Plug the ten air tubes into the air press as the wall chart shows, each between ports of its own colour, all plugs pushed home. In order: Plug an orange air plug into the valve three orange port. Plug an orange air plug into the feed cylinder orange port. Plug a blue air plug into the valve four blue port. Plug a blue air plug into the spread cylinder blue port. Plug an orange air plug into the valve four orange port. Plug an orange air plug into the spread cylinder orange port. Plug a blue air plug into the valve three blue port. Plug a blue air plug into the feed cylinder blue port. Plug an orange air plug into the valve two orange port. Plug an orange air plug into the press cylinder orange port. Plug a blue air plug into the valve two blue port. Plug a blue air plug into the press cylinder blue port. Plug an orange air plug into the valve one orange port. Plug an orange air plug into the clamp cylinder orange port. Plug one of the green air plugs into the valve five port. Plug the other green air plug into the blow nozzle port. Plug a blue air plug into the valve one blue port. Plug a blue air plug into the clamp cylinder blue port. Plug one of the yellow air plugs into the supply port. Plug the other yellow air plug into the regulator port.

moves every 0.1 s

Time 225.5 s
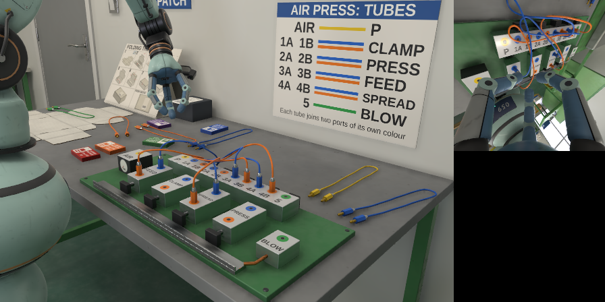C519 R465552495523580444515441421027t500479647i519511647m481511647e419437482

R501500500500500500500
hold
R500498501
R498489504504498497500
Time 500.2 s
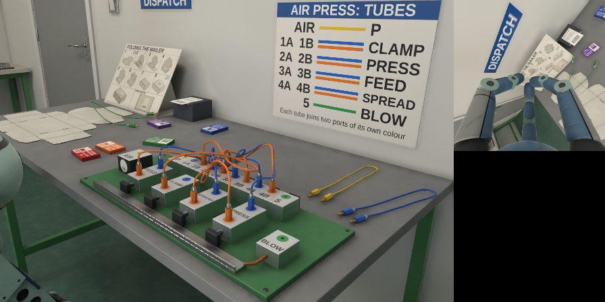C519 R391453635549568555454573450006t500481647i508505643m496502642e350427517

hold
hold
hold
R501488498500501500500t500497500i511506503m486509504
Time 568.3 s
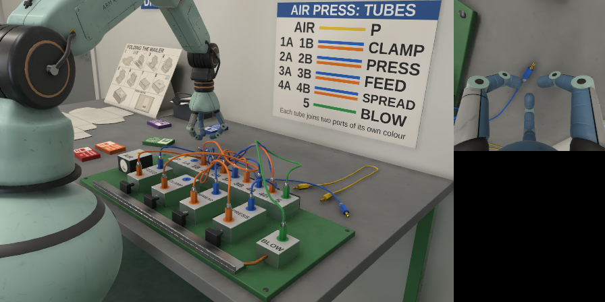C519 R482584542500600500568500573028t500479632i519511632m481511632e456471475

R500488500t500506497i492495495m508495495
Rt500499501i501500501m499501501
hold
hold
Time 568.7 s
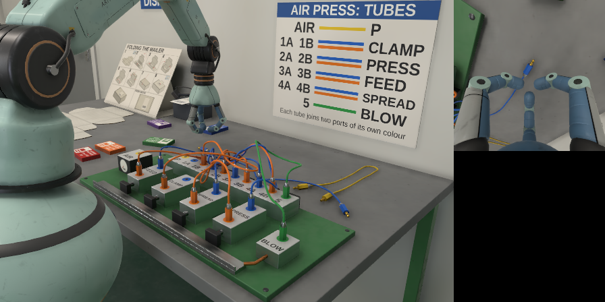C519 R482581542500600500568500573021t500481632i516509631m484509631e456469475

Rt500496503i504503504m495503504
Rt500484510i514508511m486508511
Rt500465516i532519517m467519517
Rt500453513i546527512m454526512
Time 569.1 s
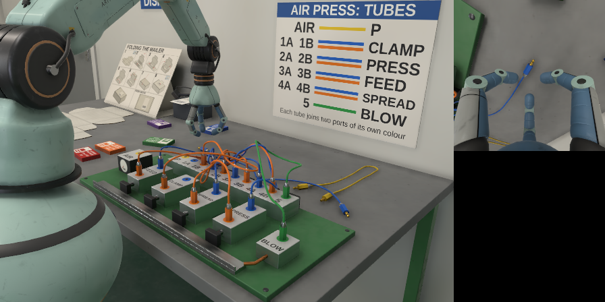C519 R482581542500600500568500573053t500465642i530517643m470517643e456470475

Rt500456505i541524504m459523504
Rt500471499
Rt500485497
Rm496502499
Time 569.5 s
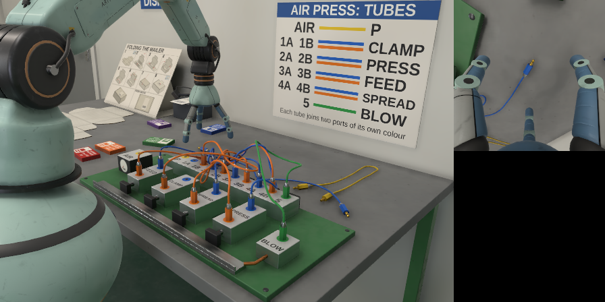C519 R482581542500600500568500573142t500420647i570540647m430540647e456470475

hold
R500497500500502501500t500512500i490494500m510494500
R500492500501504502500t500515500m511494500
R501489499503507503500t500512500i491495499
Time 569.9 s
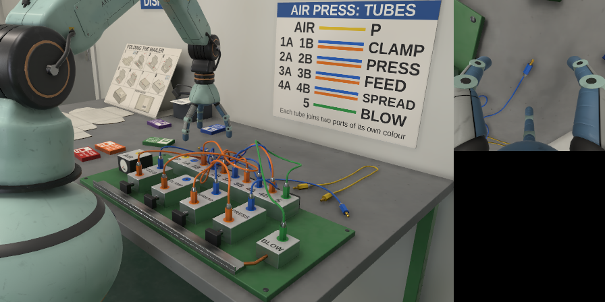C519 R482579542499600501571500571129t500428647i563536648m437536648e456469474

R501490499503509504500t500507500i492495499m508496499
R501492499503511504500t500504500i491495500m509495500
R501493500503512505500t500505500i490494500m510494500
R501494499503512506500t500505500i490494500m510494500
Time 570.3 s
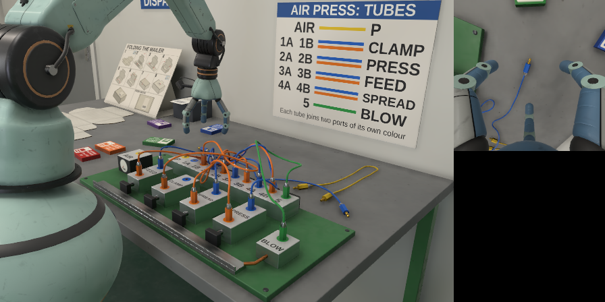C519 R482575542493600507581502559108t500436647i553531647m447531647e458465471

R501495498503512506500t500507500i490495500m510494500
R501495498503512506500t500507500i490494500m510494500
R502495498503512506500t500508500i490494500m510494500
R503496498503512507500t500508500i490494500m510494500
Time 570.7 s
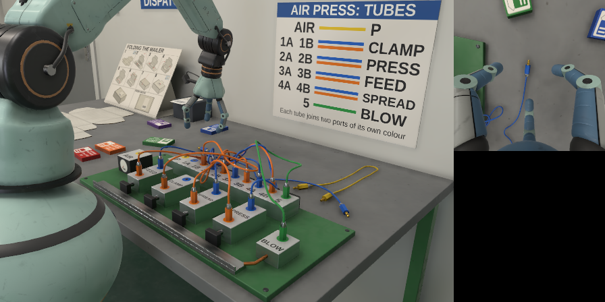C519 R483573541486598513590508543085t500444647i542524647m458524647e460463469

R503496497502512507500t500508500i490494500m510494500
R503497497502512507500t500508500i489494500m511494500
R503497497502512507500t500511500i489494500m511494500
R503498497502512507500t500512500i489494500m511494500
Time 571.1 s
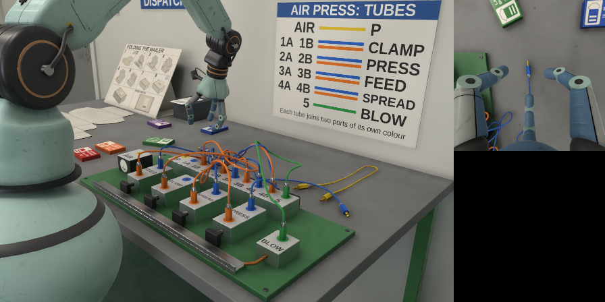C519 R484571540478596520595516526060t500454647i530517647m470517647e463461466

R503498496501511507500t500512500i489494500m511494500
R503499495501511508500t500513500i495497500m505497500
R503500496501511508500t500513500i495497500m505497500
R504501496501511508500t500513500
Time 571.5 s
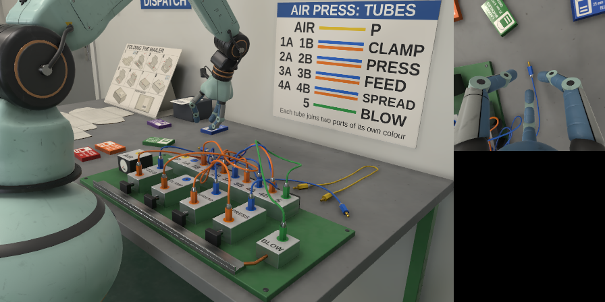C519 R485571538471592526596527509036t500470647i521512647m479512647e466461464

R504502496501511508500t500506498i490494496m510494496
R503503496500511508500t500504500i498499500m502499500
R503504497500511509500t500502500
R503504498500511509500
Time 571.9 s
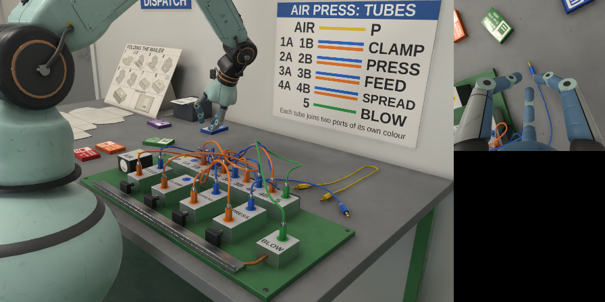C519 R486572537465588532592539493024t500478647i516510646m484510646e469462462

R502504497500511509500
R501505497499511509500
R502505498499510509500
R502505499500510509500
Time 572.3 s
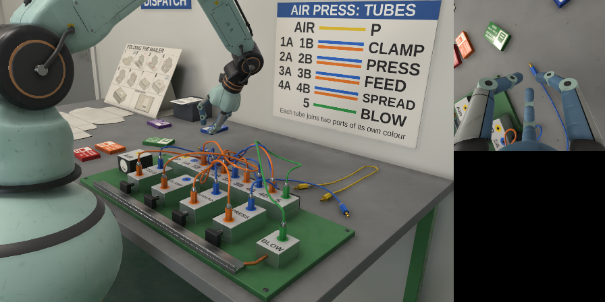C519 R487574536458583537583551479025t500479647i518510647m482510647e473465462

R502505499499510509500
R501506498499510510500m499500500
R501506498499510510500
R501506499499509510500
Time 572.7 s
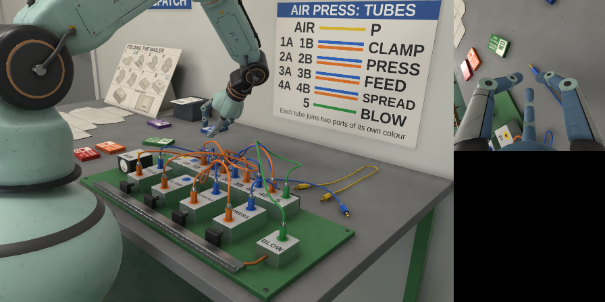C519 R487576536453577543570562466026t500479647i518510647m482510647e476468461

R501507499498509510500
R501508499498508510500
R501509500499508509500
R500512500499506507500
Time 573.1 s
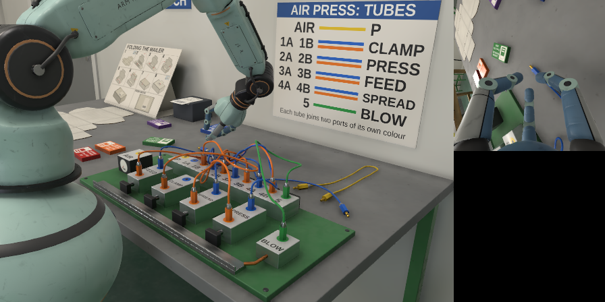C519 R488579536447571547555571456026t500479647i518510647m481510647e480473461

R500516499499503504500
R500514499
R500507500
hold
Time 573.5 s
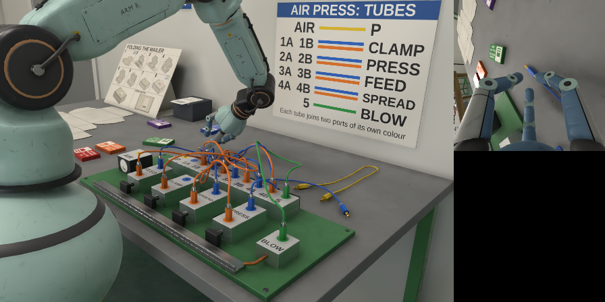C519 R488584536446569548552572454026t500479647i518510647m481510647e481477462

hold
R496505504500501500500t500501499i498499499m502499499
R492511508501501501500t500501500i499500500m501500500
R492514508
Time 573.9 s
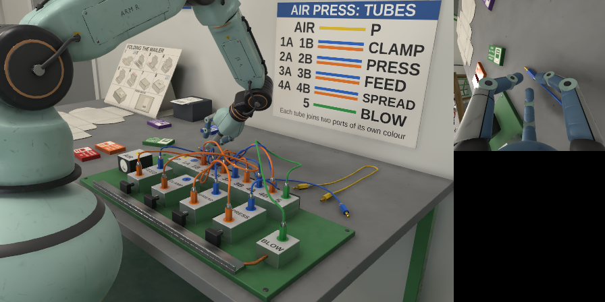C519 R486586537446569549551573454024t500480646i517510647m482510647e481479464

R495513505
R497511503
R498510501
R499508501
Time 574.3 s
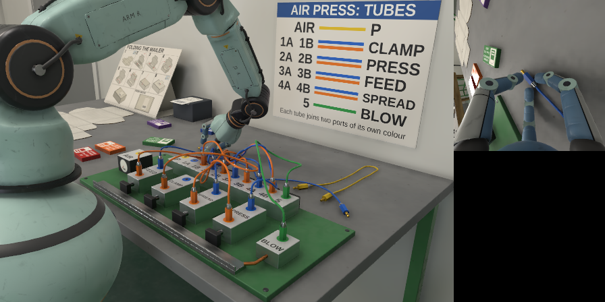C519 R484591539446568549551573454023t500480647i516509646m483509646e481483466

R499508501i501501500
R498507501i501503501
Ri502505501
Ri502506502m500506502
Ri502507502m500507502
Rt500499500i491499501m509500501
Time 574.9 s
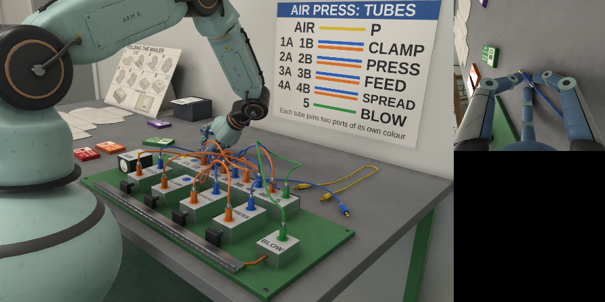C519 R485592539446568549551573454021t500480647i516506645m483505645e481484466

Ri486496495m515497494
Ri487497495
Ri493500497m508501496
Ri496503499m505503499
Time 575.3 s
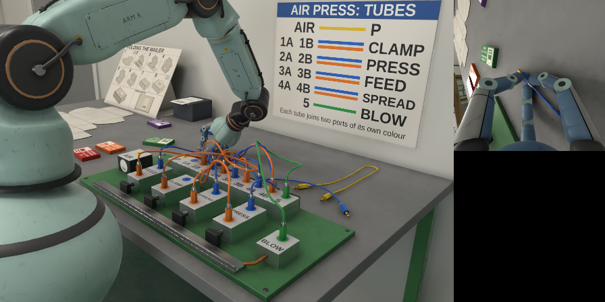C519 R484593539446568549551573454013t500479647i511502644m489502644e481484466

Ri496504500
Ri497504500m504503500
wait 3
R500496500
R500489500
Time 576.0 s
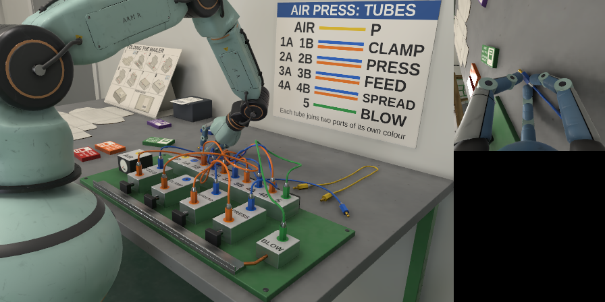C519 R484592539446568549551573454014t500479647i511504645m489504645e481484466

R500482500i494500498m506500498
R500479500i492497496m508497496
R500486500i490496495m510497495
R500495500500500501500i489496495m511497495
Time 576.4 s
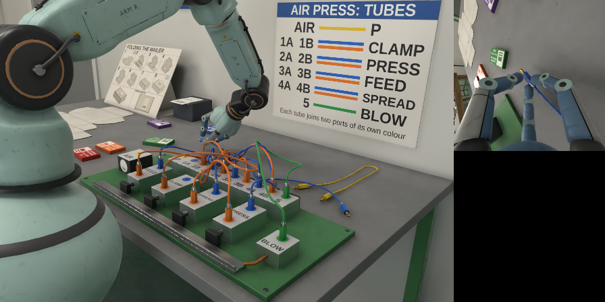C519 R484585539446568549551573454013t500479647i511505645m490504645e480478464

Rm512498495
R500500500i488497495
hold
hold
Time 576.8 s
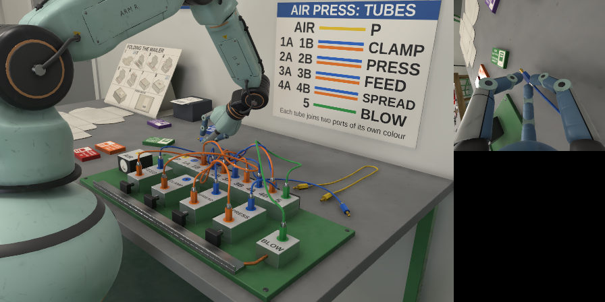C519 R484585539446568549550573454012t500479647i511504645m490503645e480478464

hold
hold
hold
hold
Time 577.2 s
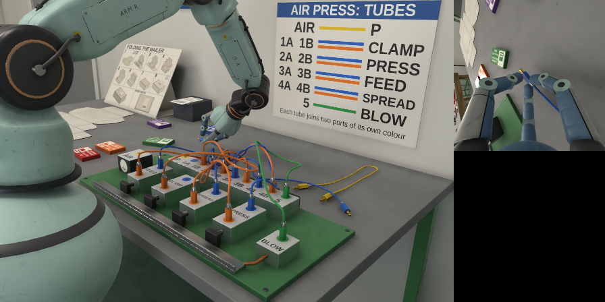C519 R484585539446568549550573454012t500479647i510503645m490503645e480478464

R500489500499500499500
R500476500497501497500
R499468501493501493500
R499466501489500490500
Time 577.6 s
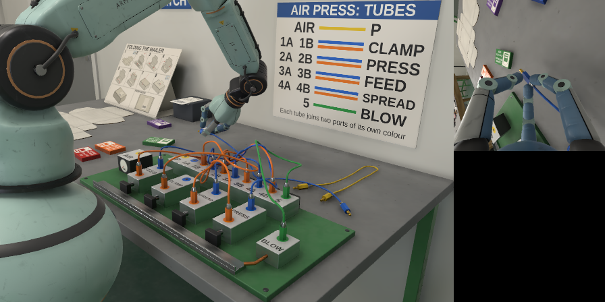C519 R484576539450573546553568450012t500479647i510503645m490503645e476469463

R499466501487500488500
R499467501487501488500
R498470497487501488500
R497474492487501488500
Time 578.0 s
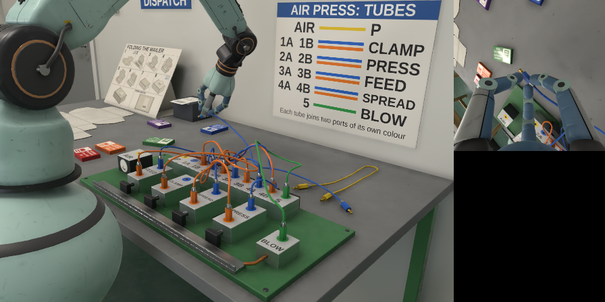C519 R484562538465588531563547438012t500479647i510503645m490503645e466457460

R496477487487501487500
R496482483487501487500
R495487479486501488500
R495490477486501488500
